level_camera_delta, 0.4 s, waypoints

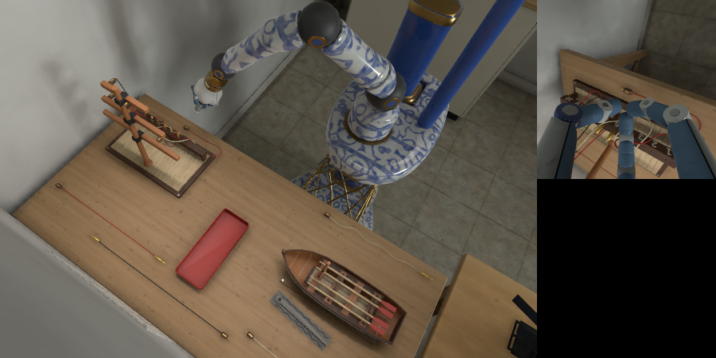R -178 1031 820, -39 91 15, 55 36 -75, 6, tips 0 -15 143, 8 4 142, -8 4 142. Base. Camera 1152, 5 88 47, 100 -6 0

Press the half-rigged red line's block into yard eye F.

R492522487514480506520t500494503i510505505m489506504 B500500500
